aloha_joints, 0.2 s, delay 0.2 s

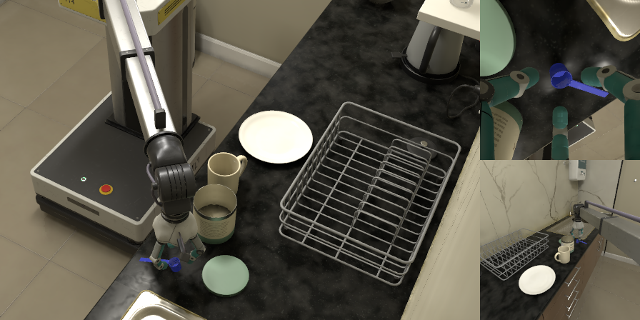R joints -45 240 242 -1 -90 121, 708 648 53, 1 0 -100, 24 -97 0, 50, tips 0 -33 147, 29 17 146, -29 17 147. Torso joints 669. Camera 1471 1120 1344, -62 -27 -73, -46 88 6
[-0.780, 0.240, 0.242, -0.009, -1.565, 2.110, 0.35, 0.000, -0.033, 0.147, 0.029, 0.017, 0.146, -0.029, 0.017, 0.147, 0.669]

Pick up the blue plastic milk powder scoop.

[-0.737, 0.229, 0.231, 0.128, -1.497, 2.062, 0.27, 0.000, -0.026, 0.147, 0.022, 0.013, 0.146, -0.022, 0.013, 0.147, 0.669]
